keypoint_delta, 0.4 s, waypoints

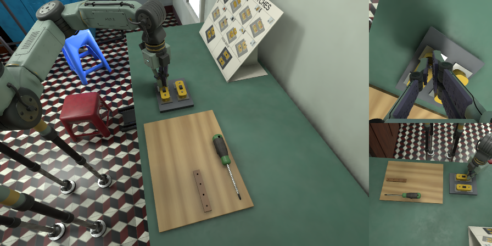R -100 497 559, 1 100 -1, 70 0 72, 6. Camera 552, -2 81 59, 100 2 0

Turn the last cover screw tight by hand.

R503501502499500516503500484
